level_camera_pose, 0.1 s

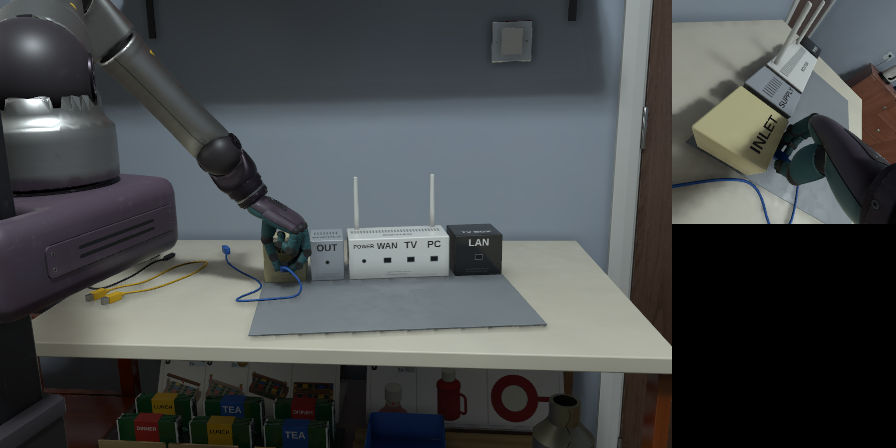R -105 337 1129, -6 100 5, 100 6 6, 9, tips 13 35 124, 24 59 125, 5 60 125, -10 43 56, -22 41 51. Base. Camera 386, -1 23 97, 100 3 0
R474584532494600505600506506009t500500500i500500500m500500500r500500500l500500500 B500500500

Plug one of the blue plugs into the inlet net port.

R473584534494600505600506504000t505532485i496481491m500483491
